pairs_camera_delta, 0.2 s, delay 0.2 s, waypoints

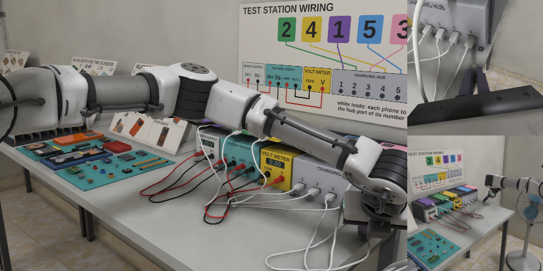R 320 183 755, 17 55 82, 97 5 -23, 11. Camera 407, -1 -96 -27

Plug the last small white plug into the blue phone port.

position x=-16 y=-57 z=-53 rotation rx=+0.0 ry=-0.1 rz=+0.0 grip=-11
